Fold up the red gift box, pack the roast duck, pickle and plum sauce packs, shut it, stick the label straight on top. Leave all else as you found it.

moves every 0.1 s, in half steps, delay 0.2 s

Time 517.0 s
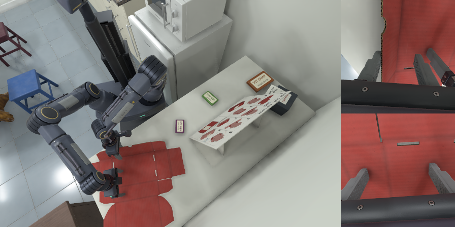C566 R424729259517598503480500598099e365648313 L421717294504597476515476404052e474632356

hold
L516492480486500498482
L529488462471500496468
L537496457467498494500
L537508457465500494463
L531522458465500494500
L524526467469498494488
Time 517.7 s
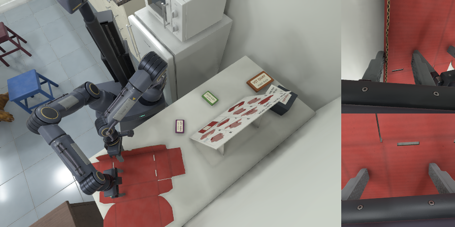C566 R424729259517598503480500598099e365648313 L426717287507591459515459410030e474630360

L519498508484494498500
L524468549499488504481
L540464576505480509500
L561476579505474511500
L571492569502474514500
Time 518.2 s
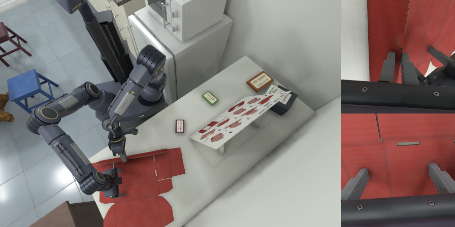C566 R424729259518598504480500598100e365648313 L429713289507583445520445419000e476625370

L578504559500474516500
L586512556500472516500
L584514554500472516500
L582522544500472516500
L581532532498470516500
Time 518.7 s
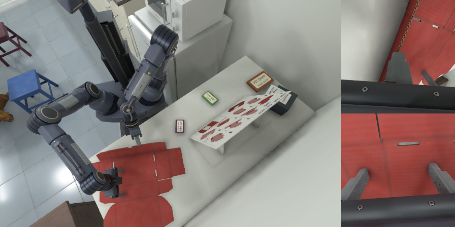C566 R424729259517598503480500598100e365648313 L450713306508585448546450427000e488623391

L575542517494470517500
L565546504492470517500
L548546480492472517500
L531540460494474515500
L516524468495484509500
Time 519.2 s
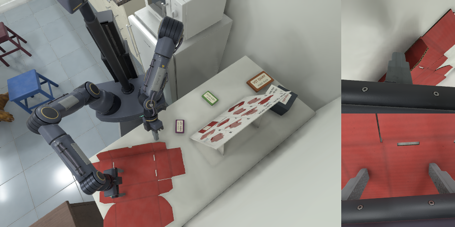C566 R424729259517598503480500598100e365648313 L470723312509584446572457445000e491624395

hold
L500500500
hold
hold
hold
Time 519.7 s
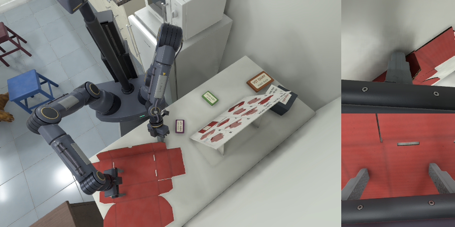C566 R424729259517598503480500598100e365648313 L473728306509583445579460454000e490624389

hold
L500498500
L500496498
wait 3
L506492469503486510500
L513484442506474517500
